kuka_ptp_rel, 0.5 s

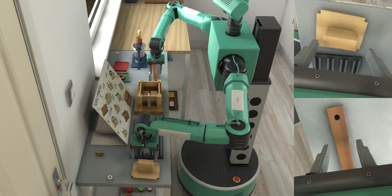R joints 89 50 -102 124 -98 79 -20, 462 -201 45, 0 0 -100, 100 7 0, 50. L joints 89 84 -92 98 90 -86 -80, 500 576 102, 1 -1 -100, 100 -6 1, 94. Torso joints 573. Base. Camera 438 1539 1219, 4 -78 -63, -100 -4 -1

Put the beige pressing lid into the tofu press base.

L: PTP_REL {A1 -2.12, A2 0.35, A3 -0.88, A4 0.21, A5 -0.33, A6 2.46, A7 -0.15}
